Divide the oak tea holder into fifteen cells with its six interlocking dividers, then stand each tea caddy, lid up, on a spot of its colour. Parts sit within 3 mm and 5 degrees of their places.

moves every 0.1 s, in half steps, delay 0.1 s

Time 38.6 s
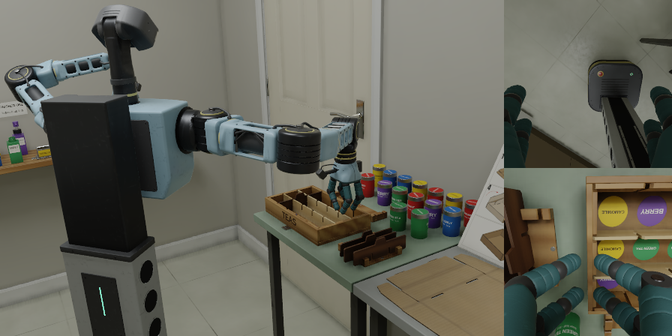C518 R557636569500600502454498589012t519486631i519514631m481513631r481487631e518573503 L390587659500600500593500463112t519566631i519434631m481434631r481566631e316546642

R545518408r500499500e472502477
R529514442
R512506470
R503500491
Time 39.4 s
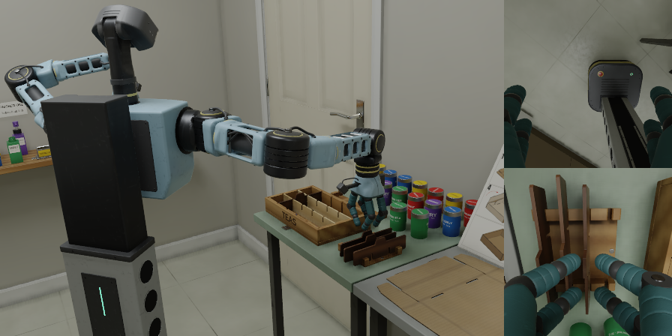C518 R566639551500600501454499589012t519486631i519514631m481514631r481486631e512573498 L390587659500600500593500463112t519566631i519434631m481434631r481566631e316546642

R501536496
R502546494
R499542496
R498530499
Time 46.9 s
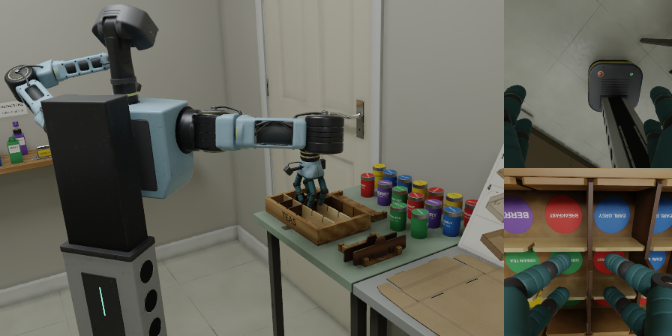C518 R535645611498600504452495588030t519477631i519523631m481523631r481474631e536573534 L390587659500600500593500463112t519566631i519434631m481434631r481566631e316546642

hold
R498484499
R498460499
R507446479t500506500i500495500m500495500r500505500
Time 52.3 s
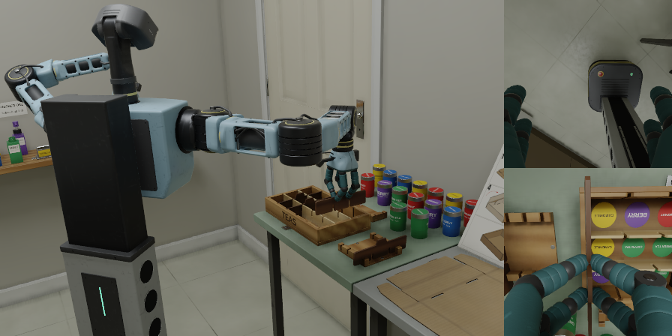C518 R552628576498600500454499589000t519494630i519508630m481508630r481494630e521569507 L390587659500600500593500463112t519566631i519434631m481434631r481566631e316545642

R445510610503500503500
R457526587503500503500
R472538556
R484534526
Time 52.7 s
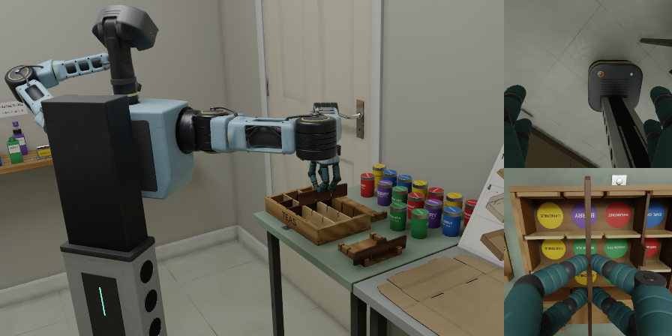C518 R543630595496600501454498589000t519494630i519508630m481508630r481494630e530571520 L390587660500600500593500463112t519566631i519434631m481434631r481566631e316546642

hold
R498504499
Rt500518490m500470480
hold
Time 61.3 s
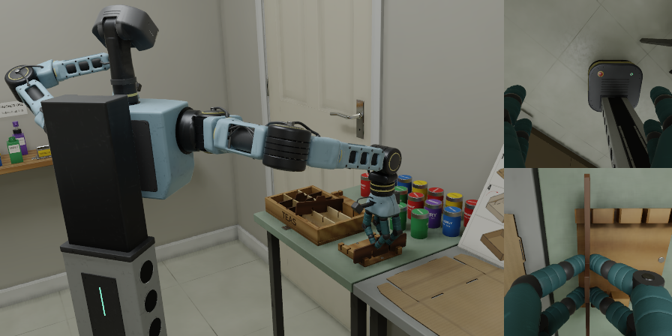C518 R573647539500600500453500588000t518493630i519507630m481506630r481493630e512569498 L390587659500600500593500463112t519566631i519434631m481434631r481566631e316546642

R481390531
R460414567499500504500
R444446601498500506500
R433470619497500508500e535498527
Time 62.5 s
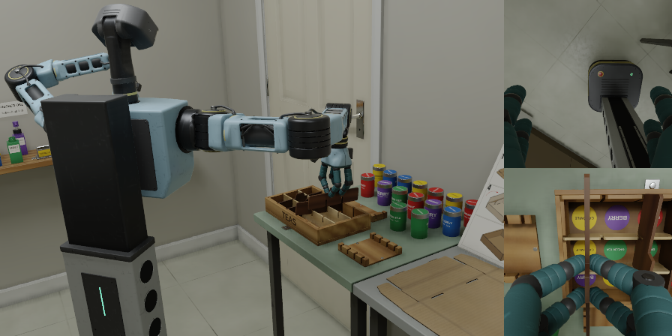C518 R549630583494600497454500589000t518493630i519507630m481506630r481493630e526568513 L390587660500600500593500463112t519566631i519434631m481434631r481566631e316545642

hold
hold
hold
R500504500501500496500
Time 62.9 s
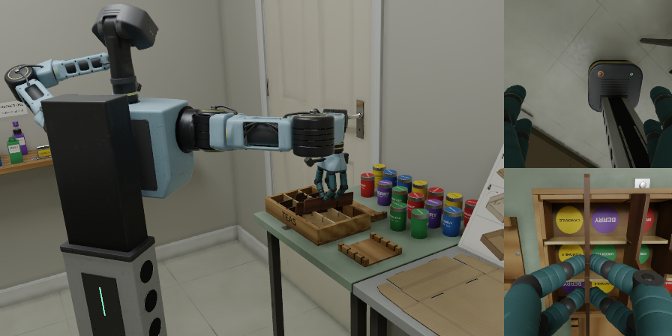C518 R547633586493600497454499589000t518493630i519507630m481506630r481493630e528569516 L390587659500600500593500463112t519566631i519434631m481434631r481566631e316545642

R502510501500500494500
R500518500
R500522500
R498520499
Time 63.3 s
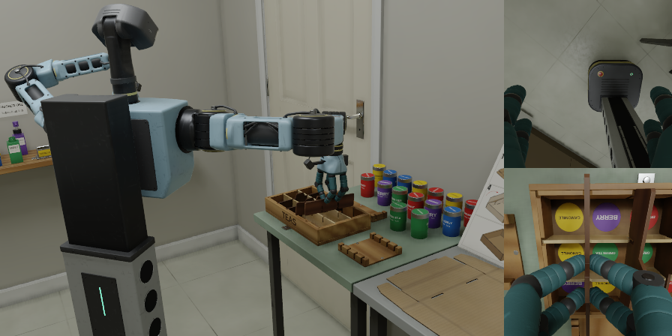C518 R547636586495600497454500589000t518493630i519507630m481506630r481493630e528569516 L390587659500600500593500463112t519566631i519434631m481434631r481566631e316545642

R500516500
R502510501
R504508501
R504506501501500498500
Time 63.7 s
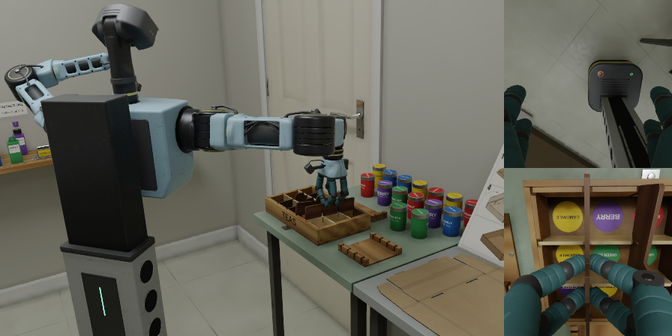C518 R548639586495600497454500589000t518493630i519507630m481506630r481493630e528569516 L390587659500600500593500463112t519566631i519434631m481434631r481566631e316545642

R500508500501500496500
R496510499502500494500
R492512497505500493500
hold
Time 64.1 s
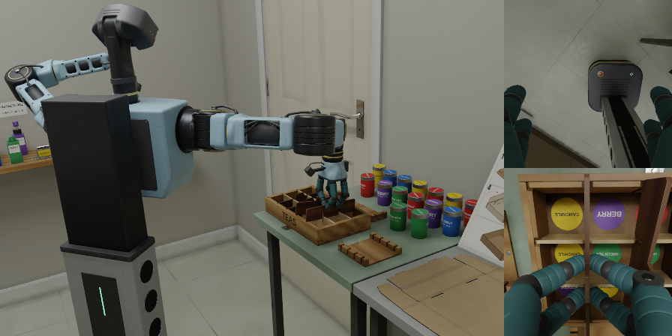C518 R548640587497600498454501589000t518493630i519507630m481506630r481493630e529569517 L390587659500600500593500463112t519566631i519434631m481434631r481566631e316545642

hold
hold
R497508497503500497500
R498518495506500496500
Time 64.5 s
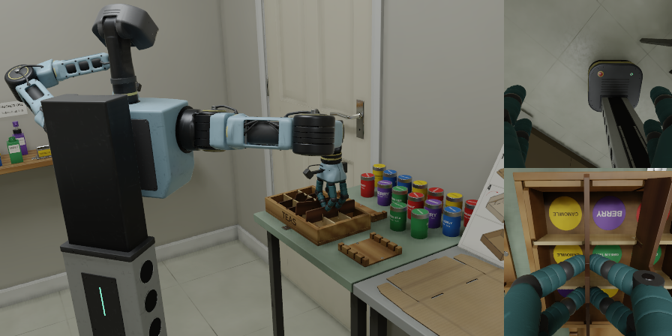C518 R548641587499600499453500589000t518493630i519507630m481506630r481493630e528568516 L390587659500600500593500463112t519566631i519434631m481434631r481566631e316545642

R498526495
R497530497
R498526499
R498522499
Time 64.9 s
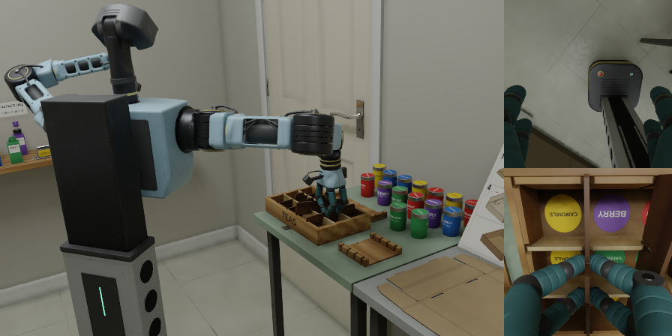C518 R548646586501600502453499589000t518493630i519507630m481506630r481493630e528568515 L390587659500600500593500463112t519566631i519434631m481434631r481566631e316545642

R498514499
R499510497t500514493i500477486m500477486r500522486
Rt500505498i500492496m500492496r500508496
R499502497t500499500i500501500m500501500r500499500
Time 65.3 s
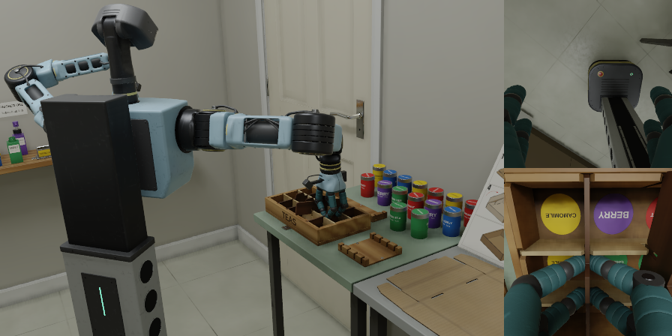C518 R548648586501600502453499588000t518493630i519507630m481506630r481493630e528568516 L390587659500600500593500463112t519566631i519434631m481434631r481566631e316545642

R499500497t500497500i500503500m500503500r500497500e500508500
Rt500495500i500505500m500505500r500495500
R500496500t500485501i500515500m500515500r500485501
R500494500t500487501m500518500r500483501
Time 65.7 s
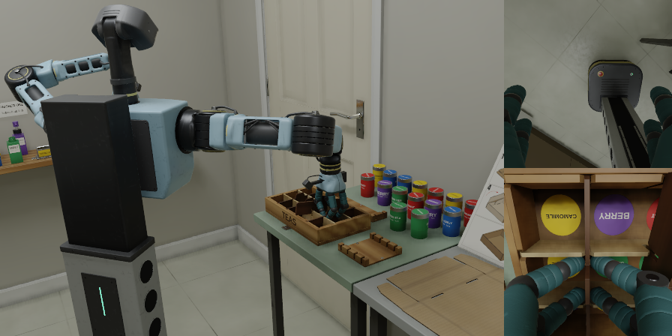C518 R548648586501600502453499588004t518490630i519510631m481510630r481490630e528569516 L390587659500600500593500463112t519566631i519434631m481434631r481566631e316546642

R500492500i500510500m500517500r500483500
R501492498m500513499r500488499
R499490497m500508500r500492500
R498490499r500496500
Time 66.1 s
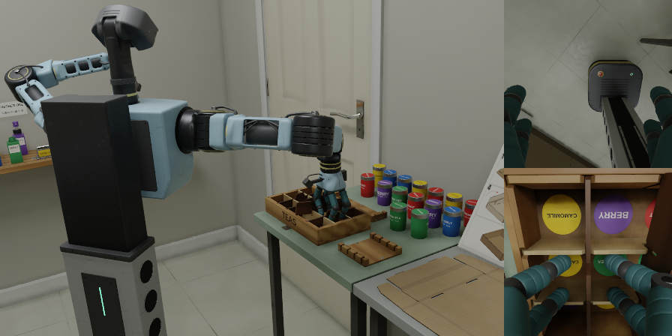C518 R548647586501600502454499589030t518477631i519523631m481528630r481472630e528569515 L390587659500600500593500463112t519566631i519434631m481434631r481566631e316546642

Rm500501500r500499500
Rm500498500r500501500
Rm500495500r500503500
Rm500493501r500505501
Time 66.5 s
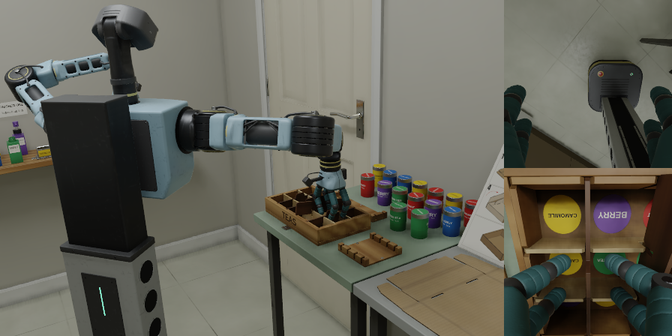C518 R548646586501600502454499589030t518477631i519523631m481530630r481470630e528569515 L390587659500600500593500463112t519566631i519434631m481434631r481566631e316546642

Rr500505501
R499498497r500505501
R499492497m500497500r500505500
R500486500r500504500
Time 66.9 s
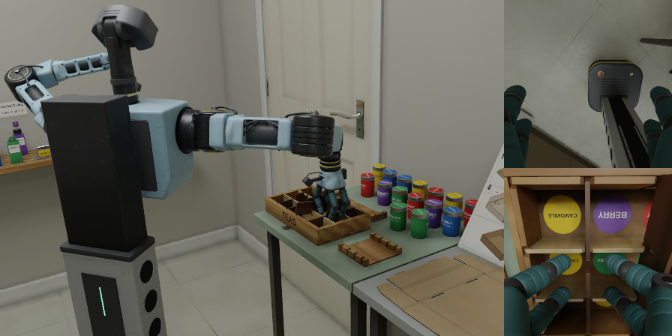C518 R548646586501600502453499589030t518477631i519523631m481524631r481474631e528569515 L390587659500600500593500463112t519566631i519434631m481434631r481566631e316546642

R500478500m500499500
R498474499500498500500t500494500i500506500m500506500r500494500
R501468496500484500500t500493500i500507500m500507500r500493500
R508464496500470500500
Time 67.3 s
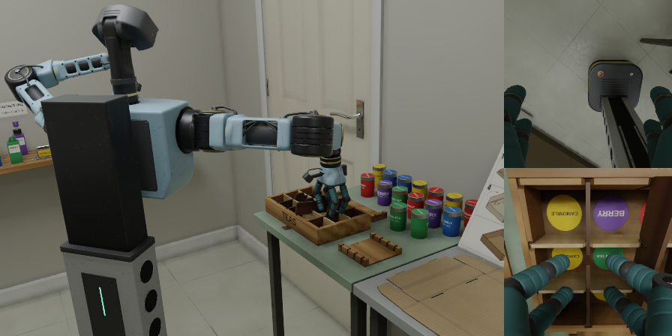C518 R548643586501600502453499588032t518475631i519524631m481524631r481477631e527569514 L390587659500600500593500463112t519566631i519434631m481434631r481566631e316546642

R518464496500460500500
R527466495500456500500
R534472495500454500500
R539476492498454499500
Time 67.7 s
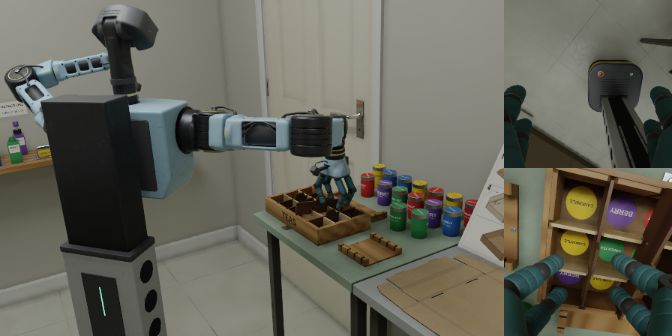C518 R551637586500600502434499575044t518470631i519530631m481530631r481471631e527568514 L390587659500600500593500463112t519566631i519434631m481434631r481566631e316546642

R541482493498454499500
R543486492499454497500
R543490492501456498500
R543494492501456498500
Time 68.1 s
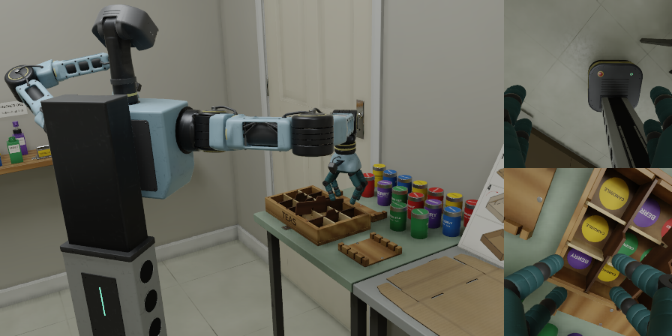C518 R559634585500600501416500554044t518470631i519530631m481530631r481470631e527568515 L390587659500600500593500463112t519566631i519434631m481434631r481566631e316546642

R543498492500456500500e509510512
R545500492501454498500
R543500492501454498500
R541500493499454497500
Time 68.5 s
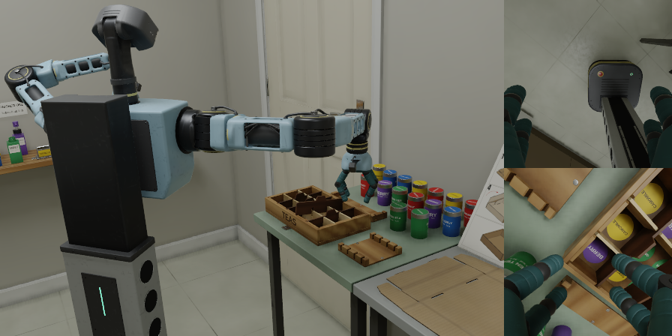C518 R567633583500600501404500529044t518470631i519530631m481530631r481470631e529569517 L390587659500600500593500463112t519566631i519434631m481434631r481566631e316546642

R536500494499454497500
R532502494499454497500
R525504496501456498500
R518504496500458500500
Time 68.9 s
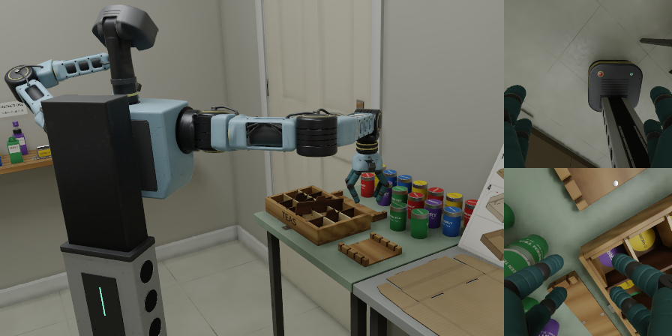C518 R573634582500600501400500502044t518470631i519530631m481530631r481470631e530570519 L390587659500600500593500463112t519566631i519434631m481434631r481566631e316546642

R510502497500470500500
hold
hold
hold
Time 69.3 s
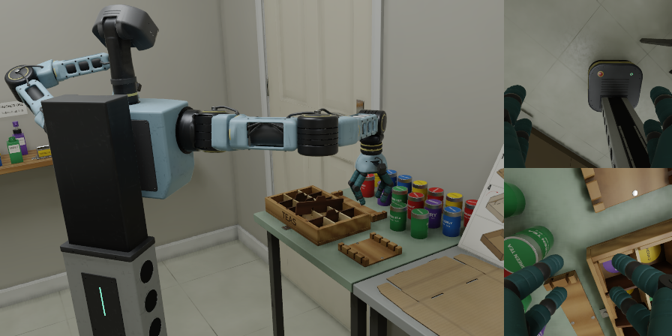C518 R576635582500600501401500485044t518470631i519530631m481530631r481470631e531570520 L390587659500600500593500463112t519566631i519434631m481434631r481566631e316546642

hold
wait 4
B499498502
B495491506
B490481512
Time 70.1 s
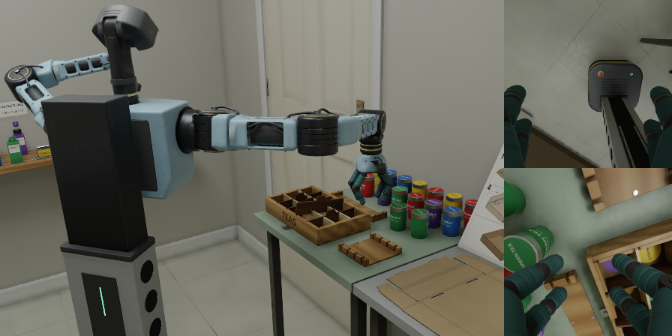C518 R576635582500600501401501485044t518470631i519530631m481530631r481470631e531570520 L390587659500600500593500463112t519566631i519434631m481434631r481566631e316546642

B485471518
B480461524
R504502495 B476453530
B473446534
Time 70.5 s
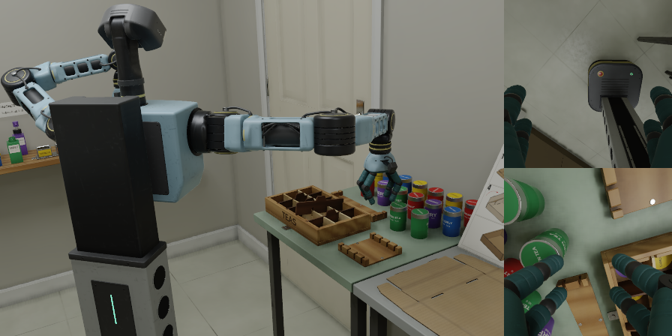C518 R583634581501600501402501480044t518470631i519530631m481530631r481470631e540570517 L393587647500600500595500468112t519566631i519434631m481434631r481566631e320546628

B471442537
B470438539
B470437540
B470437539
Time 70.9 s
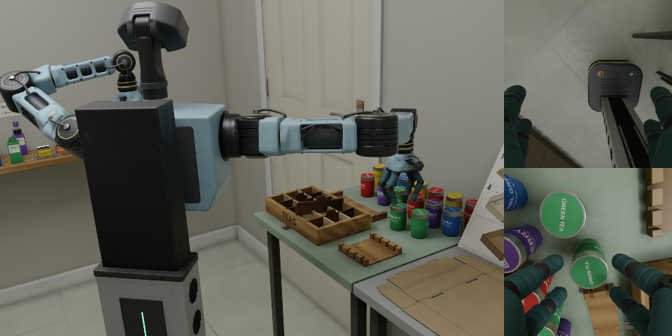C518 R599634579500600501405501469044t518470631i519530631m481530631r481470631e562570512 L403587625500600500598500479112t519566631i519434631m481434631r481566631e331546600

B470440538
B472444536
B475450532
B479457527
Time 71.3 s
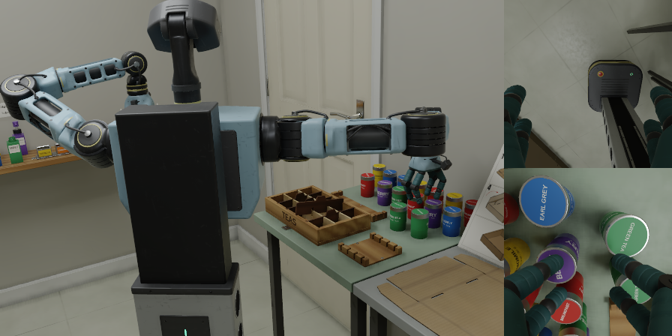C518 R614635580500600501409500459044t518470631i519530631m481530631r481470631e585570509 L415587604500600500599500489112t519566631i519434631m481434631r481566631e346546571

B482466522
B487475516
B492486509
hold
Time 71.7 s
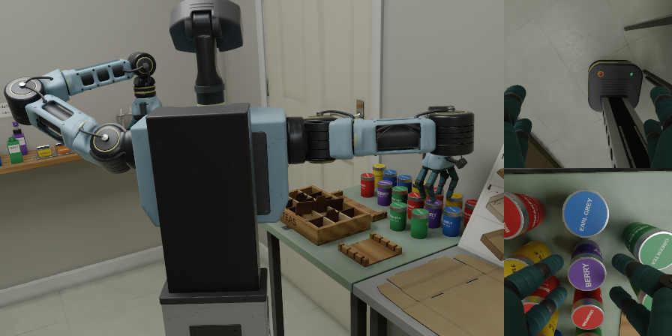C518 R622635580500600501411500454044t518470631i519530631m481530631r481470631e599570508 L422587593500600500600500495112t519566631i519434631m481434631r481566631e357546554

hold
hold
hold
hold
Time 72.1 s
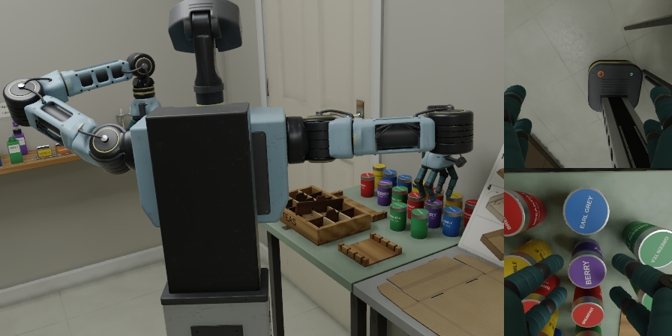C518 R622634581500600501411501454044t518470631i519530631m481530631r481470631e600570508 L421588593500600500600500495112t519566631i519434631m481434631r481566631e358546553

hold
hold
hold
R491506507
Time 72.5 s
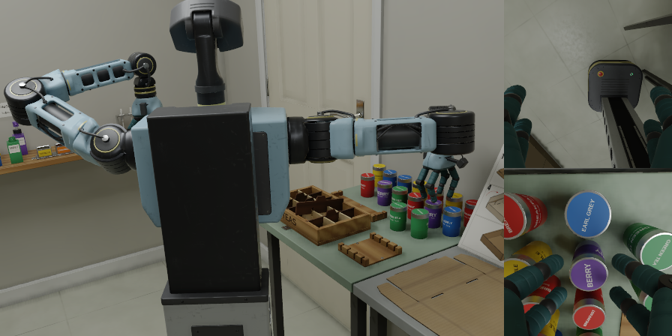C518 R622635581500600501411500454044t518470631i519530631m481530631r481470631e600570508 L422587593500600500600500495112t519566631i519434631m481434631r481566631e358546553

R488516515498498499500
R491528514
R495534507
R497536501
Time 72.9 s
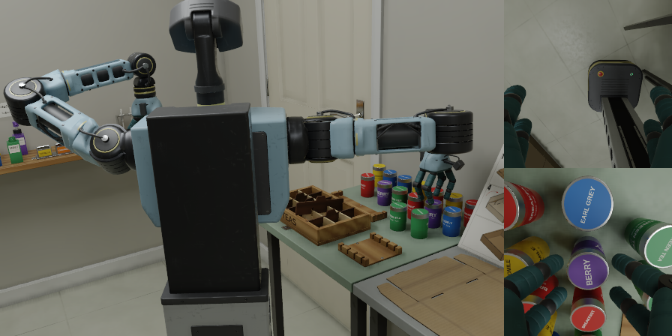C518 R621638583500600500412500453044t518470631i519530631m481530631r481470631e601570510 L422587593500600500600500495112t519566631i519434631m481434631r481566631e358546553

R497532497t500505500i500495500m500495500r500506500
R499522497
R499512497t500505500m500495500
R498504499t500505500i500495500m500495500r500504500
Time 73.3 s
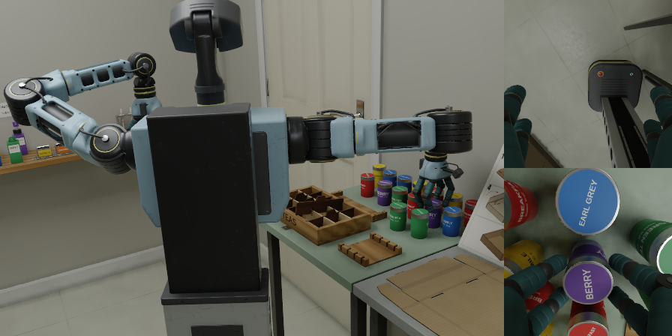C518 R621643583500600500412500453036t518474631i519526631m481526631r481475631e601571511 L422587593500600500600500495112t519566631i519434631m481434631r481566631e358546553

Rt500503499i500495499m500494498r500506498
Rt500510497i500485496m500484495r500516495
Rt500516494i500475490m500475490r500526489
Rt500514495i500478492m500478492r500523491
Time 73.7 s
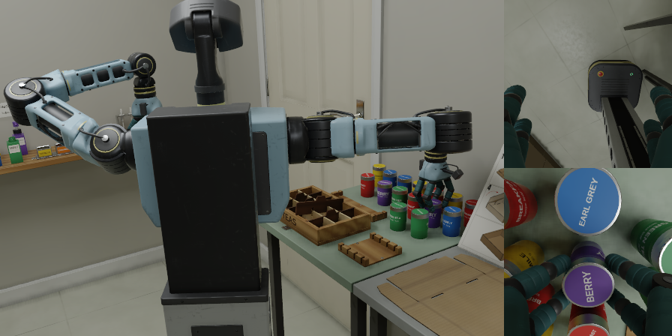C518 R621644583500600500412500453029t518477630i519523631m481522630r481479631e601571512 L422587593500600500600500495112t519566631i519434631m481434631r481566631e358546553

R499494497t500508498i500485495m500486495r500515495
R496470499i500486496m500487496r500513496
R490440499t500507498i500487496m500488496
R473408499t500507498r500513496
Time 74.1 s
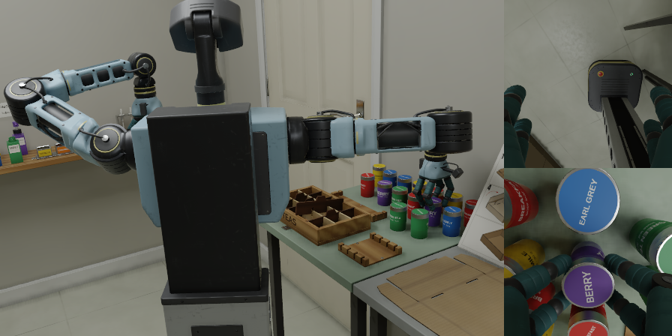C518 R621641583500600500412500453028t519478630i519523630m481521630r481479630e601571511 L422587593500600500600500495112t519566631i519434631m481434631r481566631e358546553

R451392500
R421400502t500509498i500485495m500486496r500515495
R397420504497500501500t500510497i500483494m500485495r500517494
R375452505496500501500i500482494m500484495
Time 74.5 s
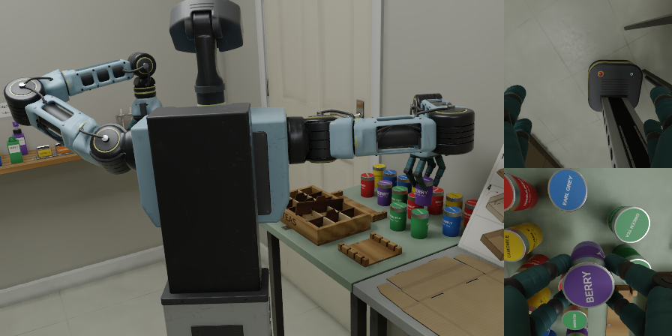C518 R612625584501600500412501453028t519478630i519523630m481521630r481479630e601569508 L422587593500600500600500495112t519566631i519434631m481434631r481566631e358546553

R365478506i500483494m500485495
R360496506t499509497m500486495r500516494
R358504506497500501500t499508498i500484495m500487496r500515495
R358514506
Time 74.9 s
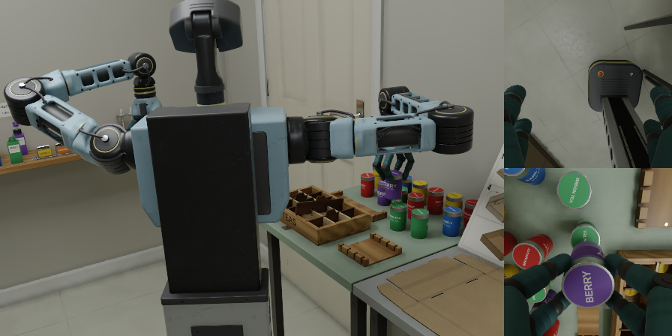C518 R589621585501600499412501453028t519478630i519522630m481520630r481479630e601569510 L422587593500600500600500495112t519566631i519434631m481434631r481566631e358546553

R363524505
R384536504497500503500
R412542503i501485495m501488496r501514495
R447534501
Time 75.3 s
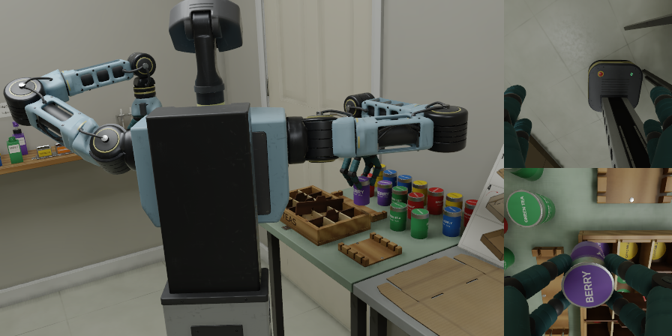C518 R568625586501600497412500453028t519478630i519522630m481521630r481479630e601571518 L422587593500600500600500495112t519566631i519434631m481434631r481566631e358546553

hold
hold
Rt499505499i501490497m501493498r501509497
Ri501490497m501493498r501509498
